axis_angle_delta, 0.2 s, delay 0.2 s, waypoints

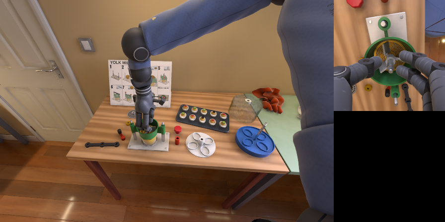R 589 -4 141, 0 -1 -100, -90 43 0, 29, tips 0 -25 176, 15 27 178, -15 24 177. Base. Camera 139 -18 619, 73 -12 -67, -17 -99 0

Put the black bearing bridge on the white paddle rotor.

position: 0.0 0.0 2.0; gripper: 2.9; thumb: 0.0 -0.1 0.1; index: 0.0 -0.2 0.0; middle: 0.0 0.0 0.0
base: 0.0 0.0 0.0
